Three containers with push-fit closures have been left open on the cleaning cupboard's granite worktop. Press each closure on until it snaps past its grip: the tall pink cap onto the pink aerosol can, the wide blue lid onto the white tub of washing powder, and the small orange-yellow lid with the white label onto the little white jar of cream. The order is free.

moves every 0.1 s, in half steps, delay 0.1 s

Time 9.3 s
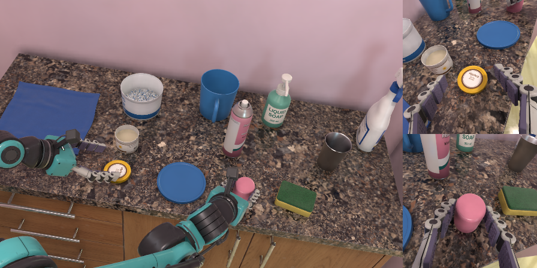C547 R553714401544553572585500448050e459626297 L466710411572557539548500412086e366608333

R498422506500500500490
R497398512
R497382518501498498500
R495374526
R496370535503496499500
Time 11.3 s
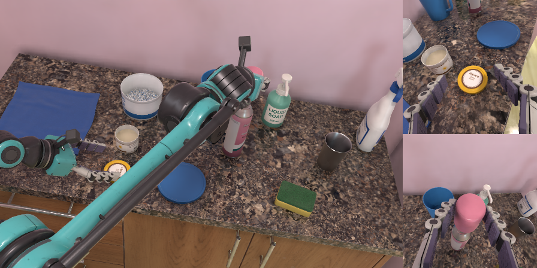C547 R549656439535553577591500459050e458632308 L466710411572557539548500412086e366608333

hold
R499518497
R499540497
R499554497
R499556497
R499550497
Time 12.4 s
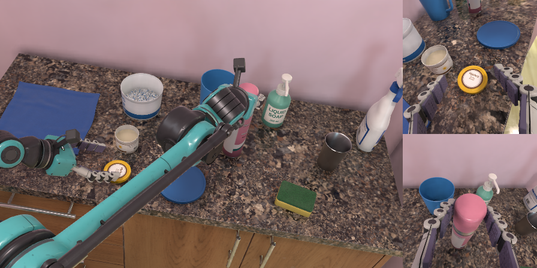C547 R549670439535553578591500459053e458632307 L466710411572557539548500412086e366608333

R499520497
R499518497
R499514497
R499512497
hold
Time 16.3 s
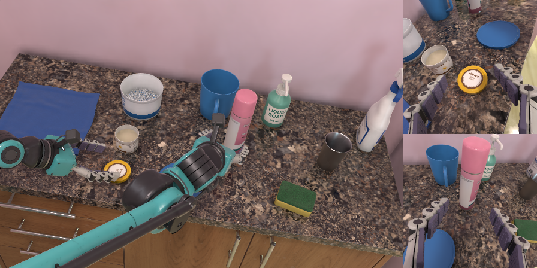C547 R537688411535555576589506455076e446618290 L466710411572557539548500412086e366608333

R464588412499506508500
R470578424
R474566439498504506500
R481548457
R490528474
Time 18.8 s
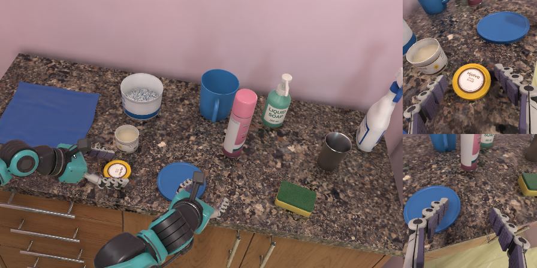C547 R529709391535558574587510451076e445616286 L471720414572557539548500412086e379611345

hold
L498496499500500500460
L498496499500500500460
L498496499500500500460
hold
L500496500500498500460
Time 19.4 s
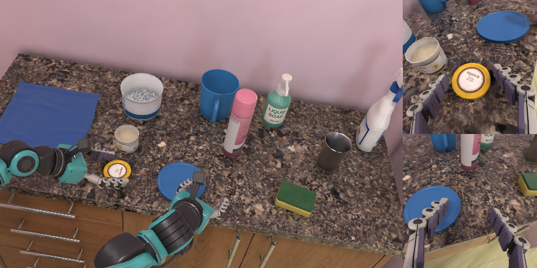C547 R529709391535558574587510451076e445616286 L471720414572557539548500412070e379611345

L500498500500498500490
L501494498500500500490
L499478497500500500490
L500454500
L498426504
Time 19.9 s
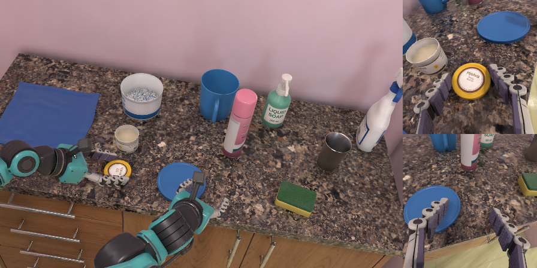C547 R529709391535558574587510451076e445616286 L471720414572558539548500412069e379611345

L501404509
L501390522503498499500
L506386537
L509402560503496499500
L511426581501494498500
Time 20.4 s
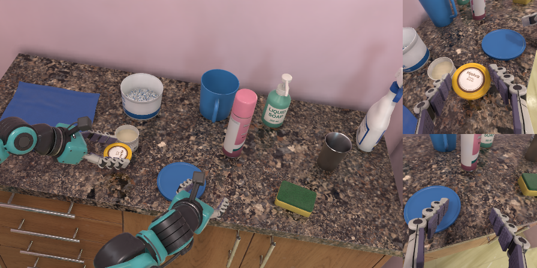C547 R529709391535557574587510451076e445616286 L471703417571558540549500413069e366608333

L513462591
L513490591501494498500
L511510576501494498500
L507518560503494499500
L504514537
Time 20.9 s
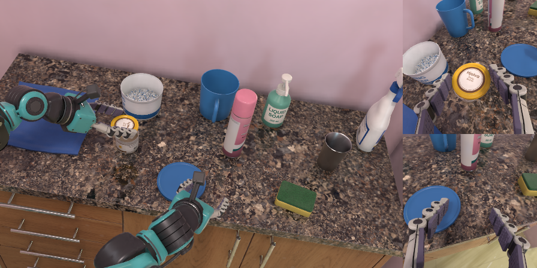C547 R529709391535558574587510451076e445616286 L474696435570558542552499415069e372609339

hold
hold
hold
hold
L499512497
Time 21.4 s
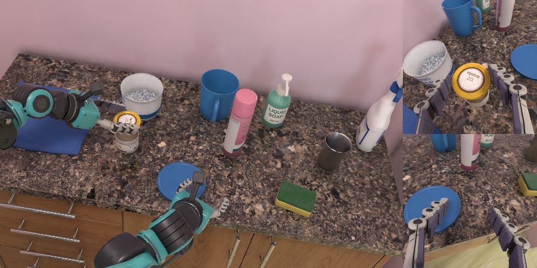C547 R529709391535558574587510451076e445616286 L474698438569557544553501415069e373609342

L497526497
L497538497
L497538497
L498534499
L499530497
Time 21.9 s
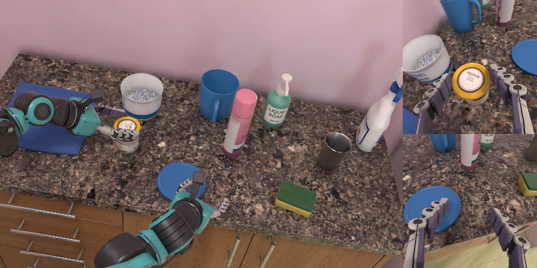C547 R529709391535558574587510451076e445616286 L474704438570557544553500415069e376610344

L499524497
L499520497
L498516499
L498516499
L498514499
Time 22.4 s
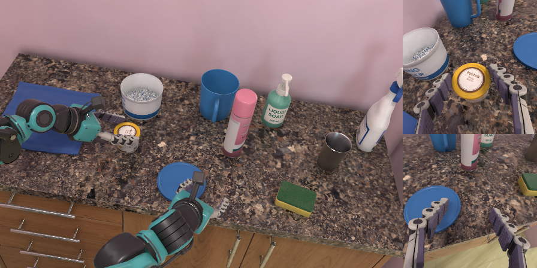C547 R529709391535558574587510451076e445616286 L474709438569557544553500415069e379611349

L499512497
hold
hold
L498504499498500504500
L498498499
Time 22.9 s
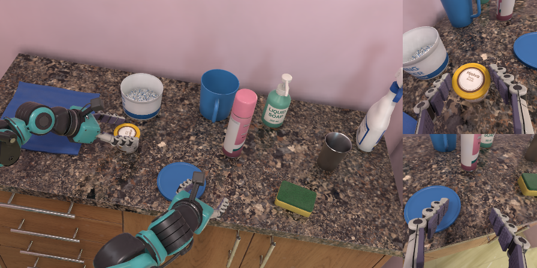C547 R529709391535557574587510451076e445616286 L474710438570556544553500415069e380611349

L498492499
L499488497
L499486497
L499488497
hold
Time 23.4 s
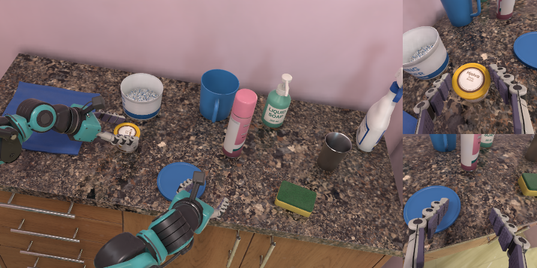C547 R529709391535558574587510451076e445616286 L474709438569558544553500415069e378611348

hold
hold
L499500497
L499504497
L499504497
hold
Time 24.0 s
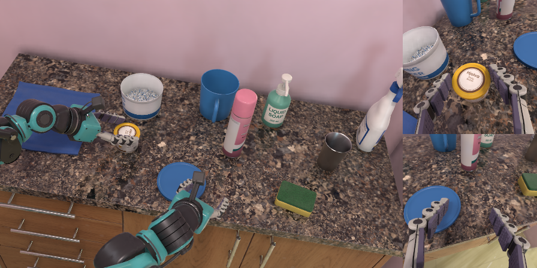C547 R529709391535558574587510451076e445616286 L474709438569558544553500415069e379611348

L498498499
hold
hold
L498498499500500500516
hold
hold
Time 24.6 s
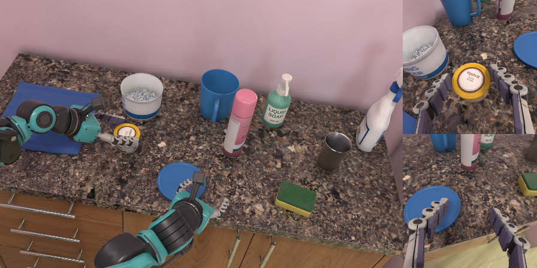C547 R529709391535558574587510451076e445616286 L474710438569557544553500415077e379611349

L499496497
L499488493
L496472485
L507460475498502499500
L534454462497504497500
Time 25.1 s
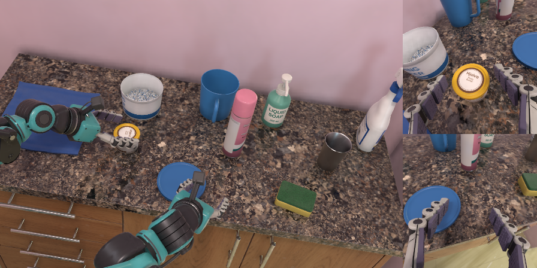C547 R529709391535558574587510451076e445616286 L474708437569558544553500415086e378611348

L563464455495506496500
L588482453495508496500
L593502457495508496500
L588516464495508496500
L574526471494508498500
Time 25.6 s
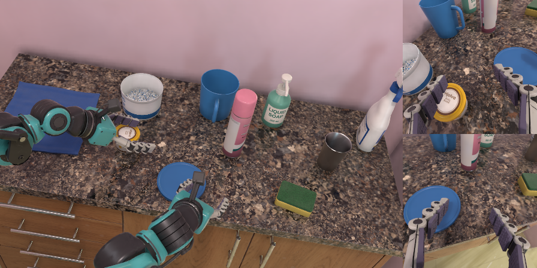C547 R529709391535558574587510451076e445616286 L487704429572557539550496413086e379611345

L555532478
R498496499 L538528484
hold
L507506494
hold
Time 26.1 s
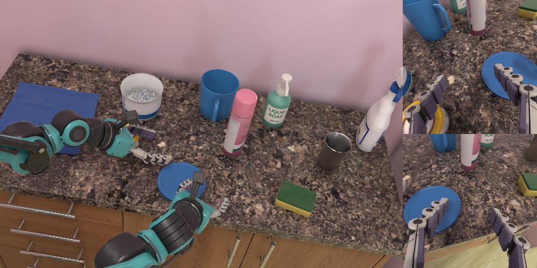C547 R529709391535558574587510451076e445616286 L497709426573558536547494412086e387613350

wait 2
R498504499500500500460 L501504498500500500460
R498514499500500500460 L501512498500500500460
R497524501500500500460 L502524496500500500460
R497530501 L502530494
R495530502 L503532493500500500460
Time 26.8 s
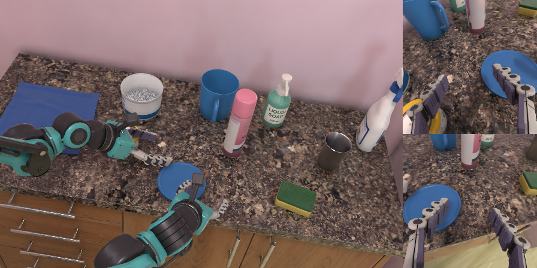C547 R529711392535557574587510451076e446616287 L497711425574558536547494412072e388614351

R492530503500500500460 L503528493500500500460
R494526504500500500460 L503526493500500500460
R494524504500500500464 L505522493500500500460
R494520504 L505520493500502500460
R494516504 L506514492
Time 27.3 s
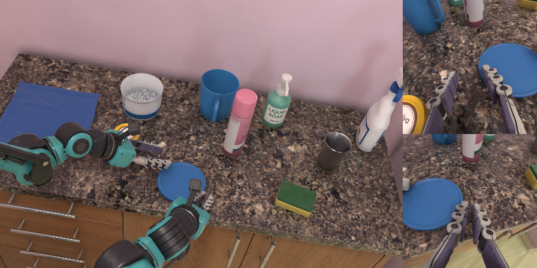C547 R528717392535557574586510451000e449619290 L498718424574557536547494412045e392616354

R490510509 L507512490500502500469
R487504514 L510512491501500503500
R484500517 L514510488
R487498516 L515510485
R491498511 L515510485
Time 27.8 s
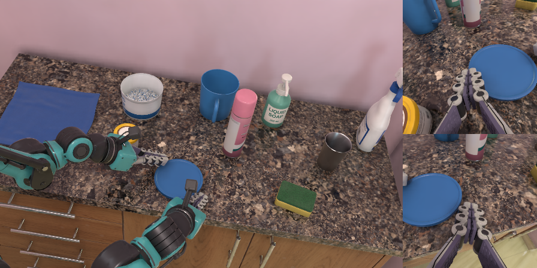C547 R525720395535557574587510451000e449620292 L499718423575556536547494412000e394617354

hold
hold
hold
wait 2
R504498495 L503510499
R509498489 L496510505
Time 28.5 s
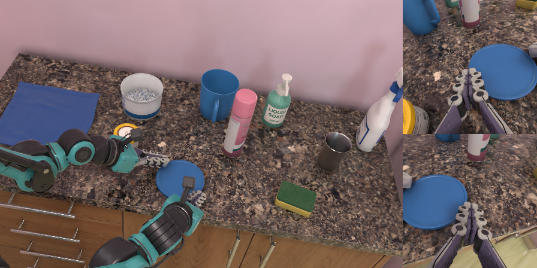C547 R525720395536558574586510451000e449620293 L500718422574556537547495412000e394617354

R514498482 L491510511
R518494479 L487506516
R517480481 L483492519
R513462486 L483474519
R507444490 L487452516
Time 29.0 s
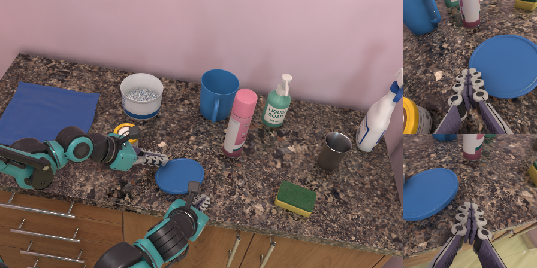C547 R528719392535557574586510451000e450619291 L499718423575557535546493411000e393616354

R504434491 L490436509
R501446492 L493446501
hold
hold
hold
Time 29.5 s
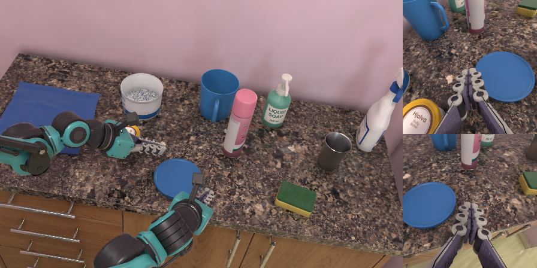C547 R529710391535558574587510451000e445616286 L497710425574558535546494412000e387613350

hold
R493494506500498500500 L491494505500498500500
R487496514 L484496511500496500500
R486508518500496500500 L481508514
R488524519 L484524513
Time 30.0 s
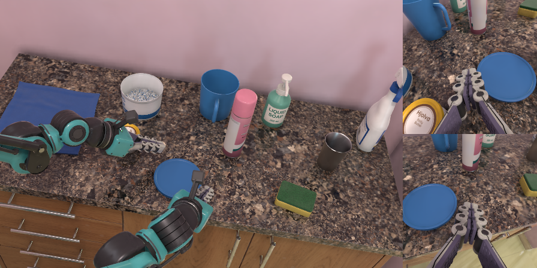C547 R528710393534558574587510452000e445616286 L495710427573558536548494412000e387613350

R490534513 L491534507501498498500
R492538509 L498536499
R491534507 L502534494
R491528507 L507528490
R491524505 L507524490
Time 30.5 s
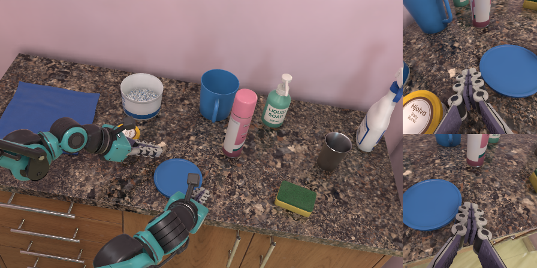C547 R526716395534557575587510453000e448618290 L495716427574557537548494413000e390615354

R492520508 L507518490
R490512509 L509512489
R486504512 L513504486
R483500514 L514500482
R483498514 L512498481
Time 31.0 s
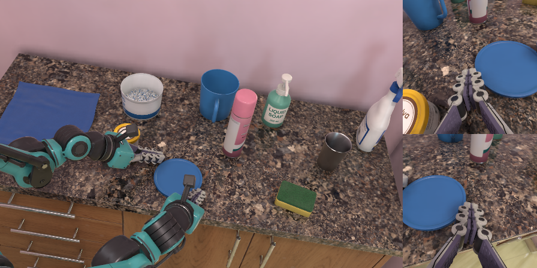C547 R524720397534558575587510452000e449620293 L497720425573557537548494413000e393617355

L511496485
hold
L510498487498502499500
hold
hold
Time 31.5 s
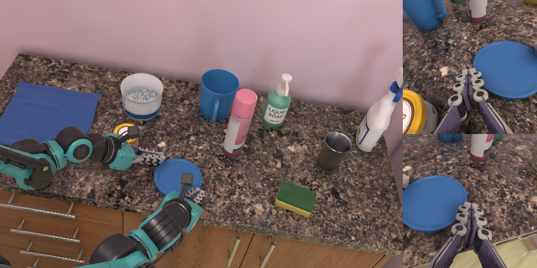C547 R524720397535558574587509451000e449620293 L497720425572557538549496413000e394617355

hold
R486478513 L507478490
R486458518504496502500 L505456493
R479430533504492502500 L498430506496500498500
R473416547504490502500 L489414519497496497500
R465410570503488503500 L481410540497492497500
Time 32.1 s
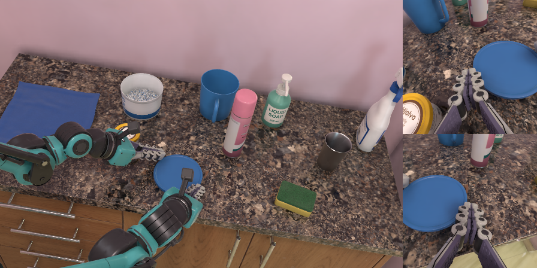C547 R524715399535558574587508452000e447618291 L497715426572558539550496413000e390615352

R460414587503486503500 L472414555497490497500
R454422602503484503500 L466422568497490497500
R451430609504482502500 L460430577499488497500
R446438616504482502500 L458440582499486497500
R444446620504480502500 L455448583500486496500
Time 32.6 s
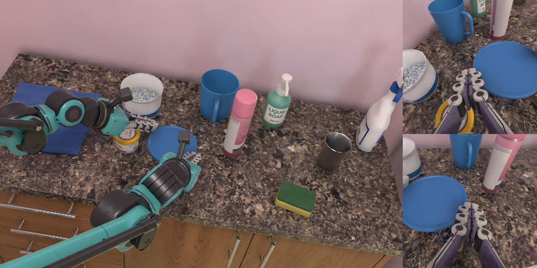C547 R519700413529558576591508459000e443617291 L490700438569558543556495417000e382612348

R443454621503480503500 L454454587500486496500
R442460623505480504500 L455460589499486497500
R440466624505482504500 L454466591499486497500
R439472626505482504500 L453470593499486497500
R439476626503482503500 L453476593499486497500
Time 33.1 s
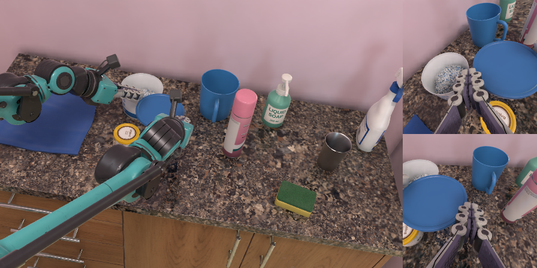C547 R510691438520558579595508470000e444623302 L478691459563558551565496425000e379612351

R438482624503482503500 L456482592499486497500
R441488616504482502500 L460488587499488497500
R443492606504484502500 L464492578499490497500
R450498592506486502500 L471496566499492497500
R455500574 L478500551499494497500
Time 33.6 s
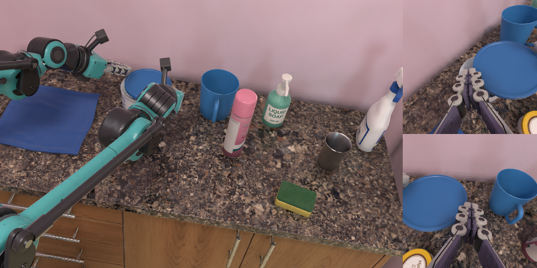C547 R502688460512559580598508479000e446632315 L468688478558558557572496431000e380614358

R465500550505492504500 L489500530499496497500
hold
hold
R482496507
hold
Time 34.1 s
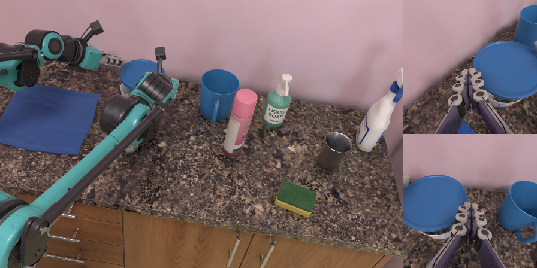C547 R499689467510558581598509482000e447636319 L465689484556558559574496433000e381615360

hold
R482512505 L510512491
R482528505 L510528491
R482538505 L510538491
R482540505 L510542491
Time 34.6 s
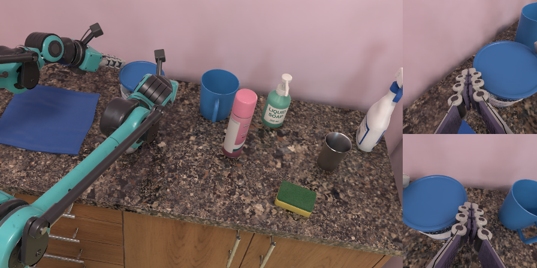C547 R498691467510558581598509482000e447636320 L464692485556558559575496434000e381615361

R482536505 L511536490
R483532504 L511530490
R483526504 L511524490
R482520505 L513520490
R482516505 L513518490
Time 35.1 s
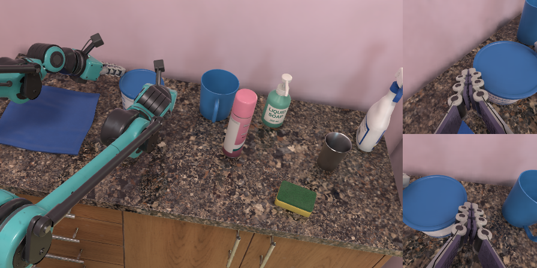C547 R498699467510557581598509482000e448638321 L464699485556558559575496434000e383617364

R482514505 L511516490
R482516505 L511514490
R484518506 L513512490
L512508492
L512506492
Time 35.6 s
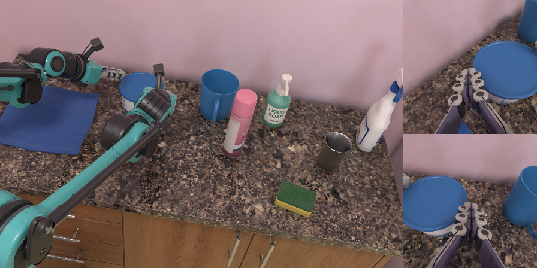C547 R498701467510557582598509482000e448639321 L464701484556557560575496434000e383617365

R483502508 L512502492
R483498508 L512498492
R483492508 L512494492
R483488508 L512490492
L512488492
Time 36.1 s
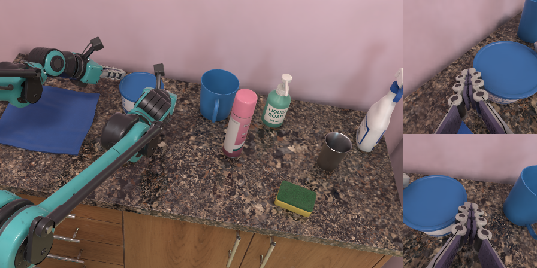C547 R498701467509557581598509482000e448639321 L464701485556557559575496434000e383617365

R483488504
hold
hold
hold
R482500505 L511502490
R483504504 L510506491
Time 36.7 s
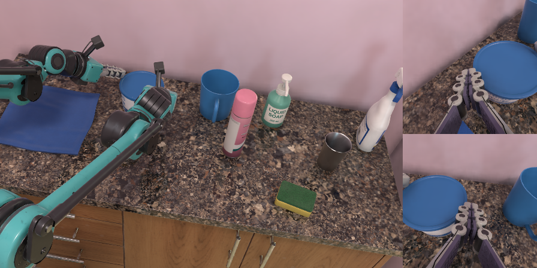C547 R499700467510558581598509482000e448638321 L464700485556558559575496434000e383617365

R491504501 L503506493
R497502497 L496500498
R505498493 L491496501
R509492493 L487492505
R512478492 L485480504
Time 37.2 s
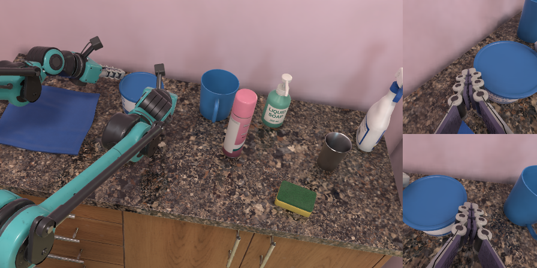C547 R499701467508557582598510483000e448639321 L464701485557558559574495433000e383617365

R513462490 L487464505
R510442491500500500500 L488444502
R508432492 L491432501
R504444495 L494444499
L496464498
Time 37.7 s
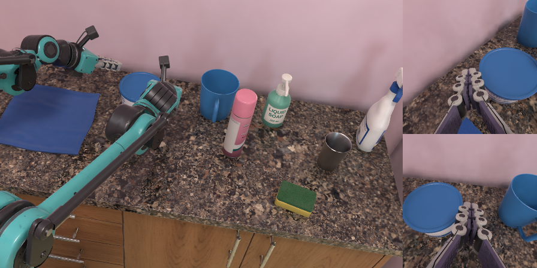C547 R501693466508558581598510483000e449637320 L461693486557558558574494433000e381616363

hold
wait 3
R500496496
hold
R501496494 L502496496
hold
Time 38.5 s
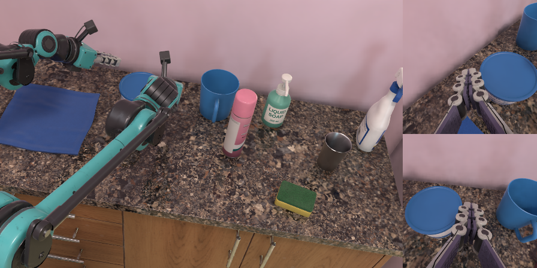C547 R501690466508557581598510483000e448636319 L461690486557558558574494433000e380615361

hold
hold
hold
R502478481500500500540 L488478488500498500540
R503460462500502500540 L472460479500498500540
R507446438500504500540 L450446465500496500540
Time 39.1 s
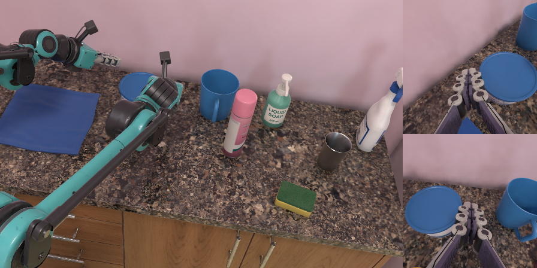C547 R501690465508557581598510483000e448636318 L461690486557558558574494433000e380615361

R508444421500506500540 L435442454501494498540
R509450414500506500540 L429448452501494498540
R510456415500506500540 L431454453500494500540
R509460423500504500536 L439460460500494500500
R506466435500504500500 L448466464
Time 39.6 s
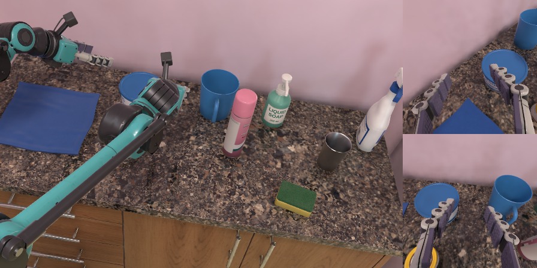C547 R503681451511557581598510480065e445626307 L450680478556557560576494435085e372610348

R504476456 L465476476500496500500
hold
hold
R502496496
hold
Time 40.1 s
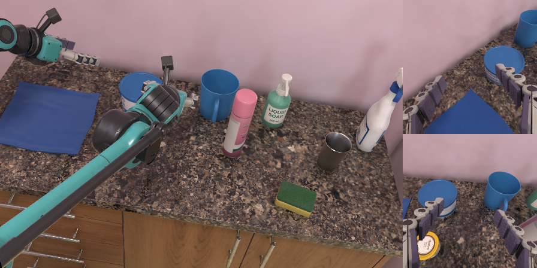C547 R504677443512557581597510478090e443621301 L443677474554558561578494437090e369609341

hold
hold
hold
hold
hold
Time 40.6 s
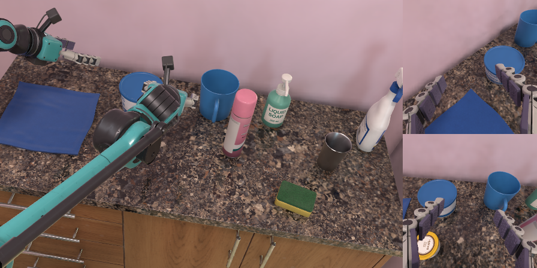C547 R504676443512558581597510478090e443621301 L443677474554558561578494437090e369609341

hold
hold
hold
hold
hold
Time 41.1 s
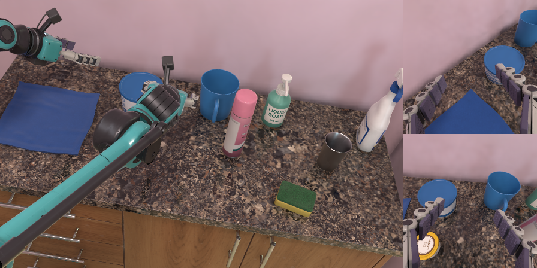C547 R504676443512558581597510478090e443621301 L443677474554558561578494437090e369609341

done
